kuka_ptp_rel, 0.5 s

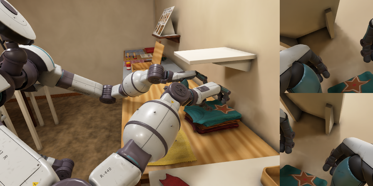R joints 99 37 -62 96 17 -45 65, 972 -64 135, 56 29 -78, 80 6 60, 41, tips 21 28 153, 30 89 154, 6 89 155. L joints 83 25 -38 98 7 -58 51, 967 78 136, 59 -20 -78, -80 -8 -59, 41, tips 21 -28 153, 30 -89 154, 6 -88 154. Torso joints 289. Base. Camera 609 -686 493, 5 92 -40, 99 -9 -7

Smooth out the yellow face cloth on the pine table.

R: PTP_REL {A1 -1.90, A2 4.53, A3 1.26, A4 11.47, A5 1.38, A6 -10.28, A7 1.97}
R: GRIP(40.8)
L: PTP_REL {A1 -1.95, A2 3.80, A3 -0.02, A4 9.71, A5 4.34, A6 -7.95, A7 -0.12}
L: GRIP(40.8)
